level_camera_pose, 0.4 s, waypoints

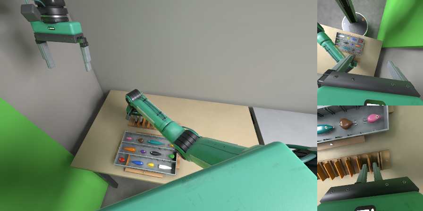R -128 768 513, 0 100 -1, -99 0 15, 18. L -280 269 384, -5 96 -28, -100 -2 9, 110. Base. Head -19 50. Camera 1649, 0 77 63, 100 0 0
R468692378500600499401500515018 L430567346495596472400498509110 B500500500 E500500

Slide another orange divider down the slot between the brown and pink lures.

R468694378 L430567346495596472400497509110
